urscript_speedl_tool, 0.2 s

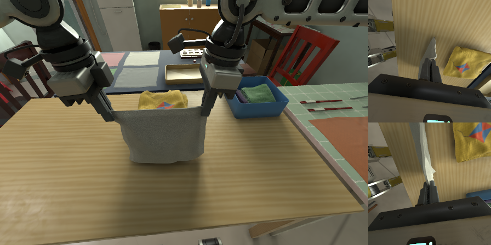R 51 232 269, -14 99 -1, -8 0 100, 3. L -174 232 251, 11 99 0, -8 0 100, 3. Base. Head -6 46. Camera 1234, 0 72 70, 100 0 0

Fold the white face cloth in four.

speedl(in_tool([-0.009, -0.048, 0.056, 0.00, 0.00, 0.00]), a=5) # right
rq_move(255) # right
speedl(in_tool([0.010, -0.046, 0.056, 0.00, 0.00, 0.00]), a=5) # left
rq_move(255) # left
set_base([0.000, 0.000, 0.00])
set_head([0.00, 0.00])
